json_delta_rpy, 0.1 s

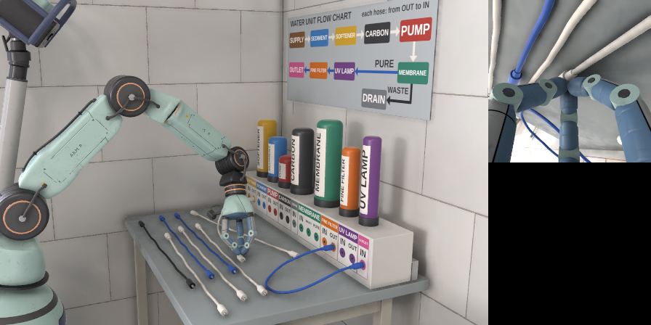R 497 -101 24, -8 -46 -88, 99 6 -12, 0, tips 0 -11 144, 8 3 143, -5 2 144. Base. Camera 4 -1270 523, 39 90 -20, 92 -39 0

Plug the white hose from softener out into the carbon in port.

{"arm": {"position": {"x": -0.2, "y": 0.1, "z": -1.8}, "thumb": {"thumb_x": 0.0, "thumb_y": -2.8, "thumb_z": 0.5}, "index": {"index_x": 3.4, "index_y": 1.6, "index_z": 1.0}, "middle": {"middle_x": -3.7, "middle_y": 1.9, "middle_z": 0.4}}}
